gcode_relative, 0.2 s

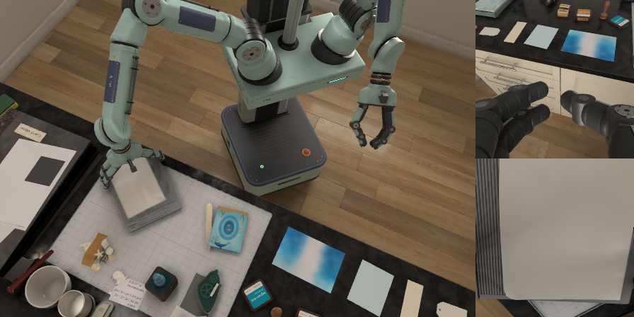R 309 -739 921, 0 -1 -100, 13 -99 1, 152, tips 0 -107 166, 15 105 169, -15 105 168. L 558 1 1117, 67 -32 -67, -43 -90 0, 12, tips 0 18 177, 15 -17 178, -15 -17 178. Camera 961 -616 2149, -42 18 -89, 34 94 3

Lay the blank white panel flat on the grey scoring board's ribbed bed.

T1 G91 G1 X10.2 Y-12.6 Z-0.3 A-0.4 B0.0 C5.7 S152.3
